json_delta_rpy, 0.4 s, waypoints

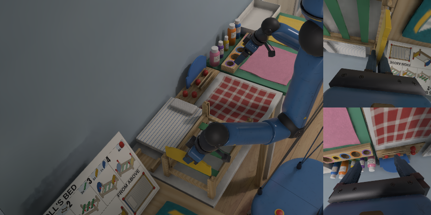R 510 -73 160, 49 8 -87, -17 99 0, 94. L 311 541 185, 48 8 -87, -18 98 0, 12. Base. Camera -254 1136 1312, 52 -46 -72, -72 -68 -9

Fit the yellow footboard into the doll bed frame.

{"right": {"position": {"x": 0.0, "y": -0.1, "z": 0.0}}, "left": {"position": {"x": -0.5, "y": -0.2, "z": -9.4}, "rotation": {"roll": 0.2, "pitch": -0.4, "yaw": 0.0}, "grip": 0.00}, "base": {"forward": -0.1, "left": -0.1, "turn_left": 0.0}}
